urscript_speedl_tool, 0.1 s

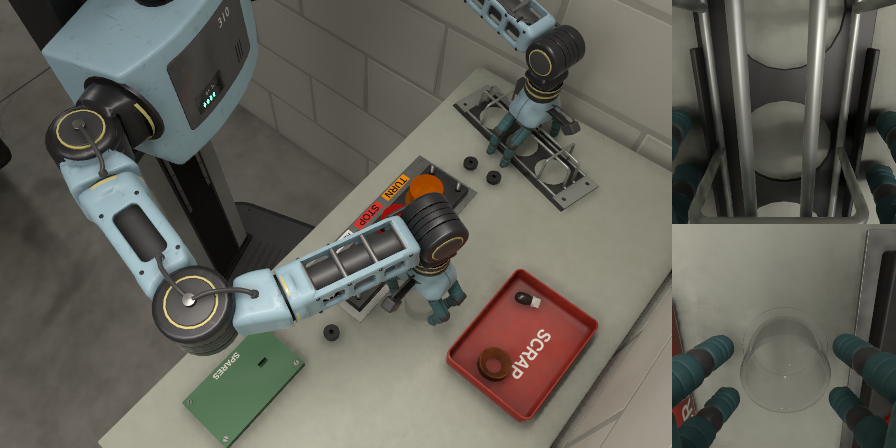R 89 874 366, 0 100 0, -74 0 67, 57, tips 18 -37 131, 19 36 131, -19 37 131, -19 -37 131. L 308 912 697, 0 100 0, -84 0 -55, 107, tips 19 62 131, 19 -62 131, -19 -62 131, -19 62 131. Base. Camera 927, -5 87 50, 100 5 0

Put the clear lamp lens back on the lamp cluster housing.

speedl(in_tool([0.007, 0.001, 0.018, -0.03, 0.02, 0.00]), a=5) # right
rq_move(147) # right
set_thumb([0.000, 0.000, 0.000]) # right
set_index([0.000, 0.000, 0.000]) # right
set_middle([0.000, 0.000, 0.000]) # right
set_ring([0.000, 0.000, 0.000]) # right
speedl(in_tool([0.000, 0.000, 0.000, 0.00, 0.00, 0.00]), a=5) # left
rq_move(10) # left
set_thumb([0.000, 0.000, 0.000]) # left
set_index([0.000, 0.000, 0.000]) # left
set_middle([0.000, 0.000, 0.000]) # left
set_ring([0.000, 0.000, 0.000]) # left
set_base([0.000, 0.000, 0.00])
